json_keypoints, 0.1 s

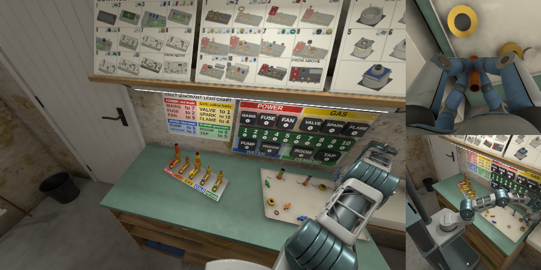R 592 -452 53, 0 0 -100, 91 43 0, 9, tips 0 -13 158, 15 0 157, 0 15 158, -14 0 157. Base. Camera 25 179 735, 78 15 -61, 19 -98 0
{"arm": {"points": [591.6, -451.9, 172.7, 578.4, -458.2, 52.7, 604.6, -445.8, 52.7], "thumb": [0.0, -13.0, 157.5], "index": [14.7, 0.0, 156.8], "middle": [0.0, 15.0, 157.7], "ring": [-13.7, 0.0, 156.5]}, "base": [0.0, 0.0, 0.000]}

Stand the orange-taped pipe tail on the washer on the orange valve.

{"arm": {"points": [590.6, -441.9, 199.6, 581.6, -446.4, 79.6, 599.7, -437.9, 79.6], "thumb": [0.0, -2.2, 151.7], "index": [0.9, 0.0, 149.0], "middle": [0.0, -2.0, 148.7], "ring": [-0.8, 0.0, 149.7]}}
